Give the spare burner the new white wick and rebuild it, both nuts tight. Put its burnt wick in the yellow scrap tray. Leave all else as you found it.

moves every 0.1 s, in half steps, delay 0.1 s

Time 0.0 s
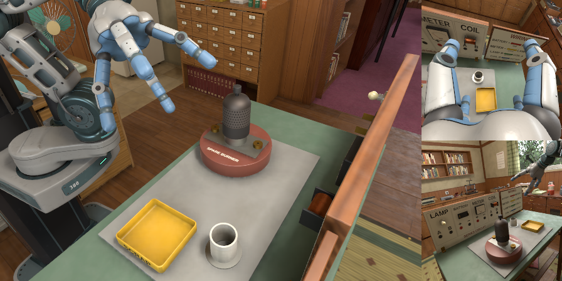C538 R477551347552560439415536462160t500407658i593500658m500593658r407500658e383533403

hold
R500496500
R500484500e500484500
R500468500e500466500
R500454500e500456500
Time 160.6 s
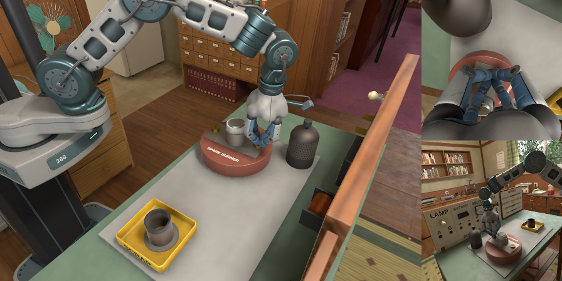C538 R531619401493600505413496451000t500490655i512500656m500509655r489500655e470524397

R498500501509388496500m500487493
R501502497509384496500
R500500500508382494500
R499498503508382494500
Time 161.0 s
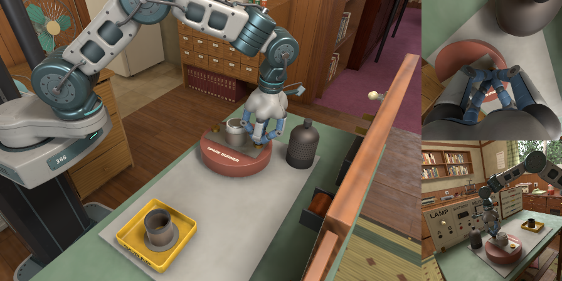C538 R531618401493600505470503404000t500490655i511500656m500509656r489500656e470524394

R499500498509382496500
R501500497509382496500t500501500i495500497m500495497r506500497
R500500500510382493500t500498501i499500499m500500499r501500499
R500500500510382493500r501500499
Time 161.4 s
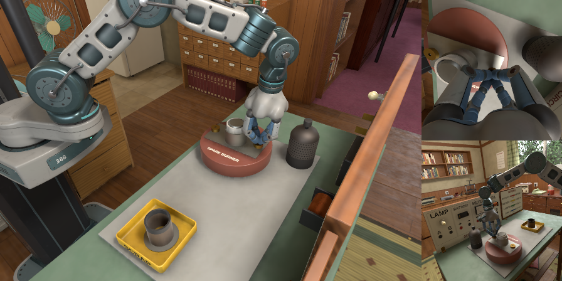C538 R531618401492600505555508417001t500489655i511500656m500509656r489500656e470525391

R500500500508382494500m500499499
R500502500508382494500t500502499i495500498m500496498r505500498
R500500500508382494500t500506497i489500494m500490494r511500494
R500500500508384494500t500509496i486500492m500486492r514500492
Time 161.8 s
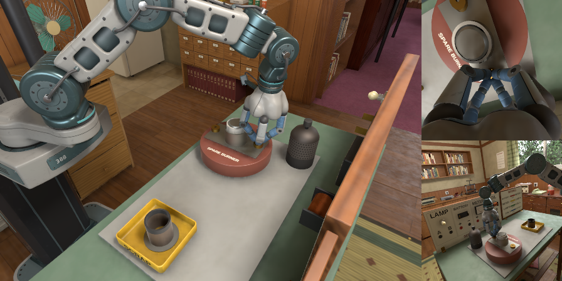C538 R531618401493600505599507490004t500488656i512500656m500510656r488500656e469526389

R500500500508384494500t500502499i495500497m500495498r505500497
R500500500508382494500t500499501i499500500m500500501r501500500
R500500500508382494500i499500500r501500500
R500500500508382494500i499500499m500499499r501500499e500518487
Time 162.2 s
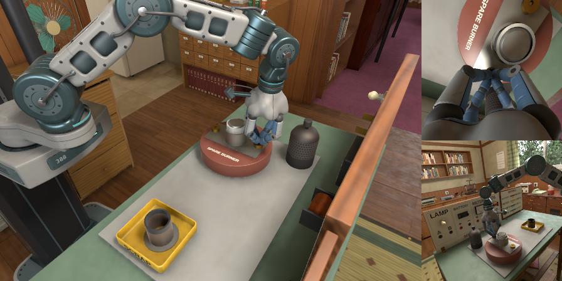C538 R531618401493600505572501570003t500489656i512500656m500510656r488500656e469528387

R500500500506382495500r502500499
R499500498508382494500t500502499i495500498m500496498r505500498
R498500501508382494500t500506497i489500495m500490495r511500495
R500502500508390494500
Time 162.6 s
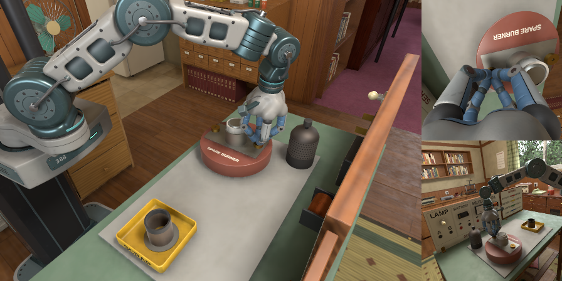C538 R531618401493600505492494600004t500488656i513500656m500511656r488500656e469531384

R500514500504432496500t500499500i499500499m500499499r501500499
R500524500502484499500
R498520501497544504500
R498520501495594507500t500503499i493500496m500493496r506500497
